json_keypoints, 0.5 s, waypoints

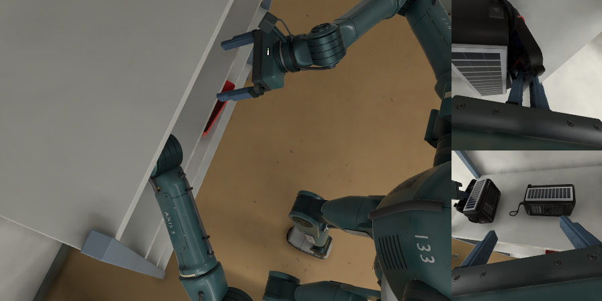R 519 -176 1070, 77 25 -59, 30 -95 -1, 110. L 668 105 1000, 57 17 -80, -9 98 15, 12. Camera 427 239 1805, 4 -33 -94, -93 -37 9
{"right": {"points": [426.5, -206.1, 1140.4, 499.2, -114.2, 1070.6, 538.5, -237.9, 1069.3]}, "left": {"points": [599.6, 83.9, 1096.8, 666.2, 120.7, 1002.7, 669.1, 89.0, 997.8]}}

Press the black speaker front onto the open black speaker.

{"right": {"points": [441.3, -195.1, 1108.5, 512.8, -83.7, 1075.5, 545.6, -196.7, 1020.6]}, "left": {"points": [572.7, 70.5, 1121.4, 639.8, 101.3, 1026.3, 641.6, 81.5, 1023.2]}}
